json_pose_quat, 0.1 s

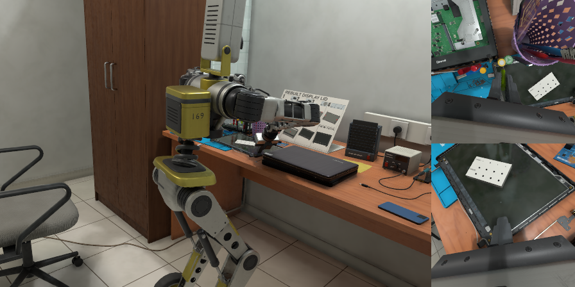R 427 200 772, 13 63 -77, 98 -21 -1, 0. L 513 505 876, 14 -3 -99, -19 -98 0, 10. Base. Camera -632 -1185 1320, 48 83 -29, 87 -49 4
{"right": {"position": [0.427, 0.200, 0.772], "rotation": [0.218, -0.733, -0.589, -0.261], "gripper": 0.000}, "left": {"position": [0.513, 0.505, 0.876], "rotation": [0.009, 0.993, -0.093, 0.073], "gripper": 0.010}, "base": [0.000, 0.000, 0.000]}

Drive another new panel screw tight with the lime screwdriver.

{"right": {"position": [0.427, 0.199, 0.770], "rotation": [0.217, -0.734, -0.589, -0.259]}, "left": {"rotation": [0.007, 0.993, -0.091, 0.074], "gripper": 0.000}}
